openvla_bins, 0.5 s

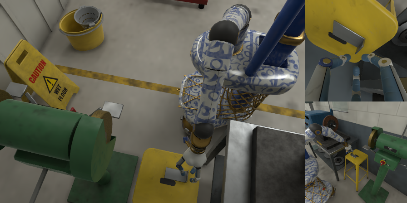R 153 305 968, -11 83 55, 98 20 -10, 31, tips 0 -24 147, 20 12 146, -20 12 146. Camera 1727, -1 -45 -89

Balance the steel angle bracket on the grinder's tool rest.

129 141 157 128 128 128 57 128 128 128 128 128 128 128 128 128
